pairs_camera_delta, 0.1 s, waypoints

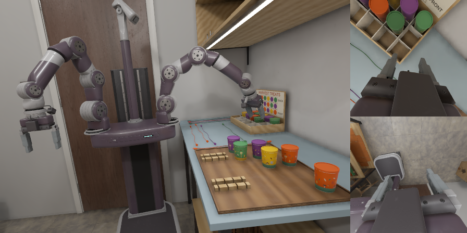R -521 122 714, 8 98 20, -98 11 -15, 94. L 458 -7 1012, 45 78 43, 57 12 -82, 60. Base. Camera 347, -8 -98 -20

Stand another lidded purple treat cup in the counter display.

R: position x=+0 y=+0 z=+0 rotation rx=+0.0 ry=+0.0 rz=-0.1 | L: position x=-22 y=+13 z=-49 rotation rx=-0.2 ry=+0.5 rz=+0.7 grip=+4 | base forward=+0 left=+0 turn_left=+0.0
